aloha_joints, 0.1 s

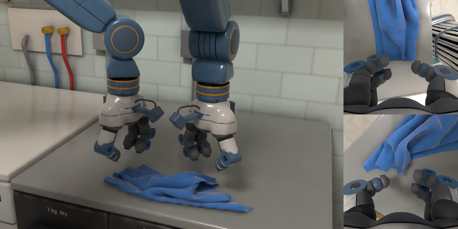R joints 24 42 -5 96 -27 35 -61, 455 -396 916, -1 -1 -100, 59 81 -2, 39, tips 0 -32 108, 15 30 109, -15 30 109. L joints -42 78 1 66 -20 52 43, 430 -232 916, -1 1 -100, -97 24 1, 36, tips 0 30 108, 15 -28 109, -15 -28 109. Torso joints 261. Camera -211 -559 1252, 88 32 -35, 34 -94 1
[-0.727, 1.366, 0.016, 1.155, -0.350, 0.903, 0.744, 0.31, 0.000, 0.030, 0.108, 0.015, -0.028, 0.109, -0.015, -0.028, 0.109, 0.422, 0.737, -0.090, 1.674, -0.466, 0.619, -1.057, 0.34, 0.000, -0.032, 0.108, 0.015, 0.030, 0.109, -0.015, 0.030, 0.109, 0.261]

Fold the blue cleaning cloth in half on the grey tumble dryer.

[-0.722, 1.388, 0.014, 1.142, -0.351, 0.893, 0.741, 0.31, 0.000, 0.030, 0.108, 0.015, -0.029, 0.109, -0.015, -0.029, 0.109, 0.426, 0.761, -0.093, 1.662, -0.467, 0.606, -1.053, 0.34, 0.000, -0.032, 0.108, 0.016, 0.030, 0.109, -0.016, 0.030, 0.109, 0.261]
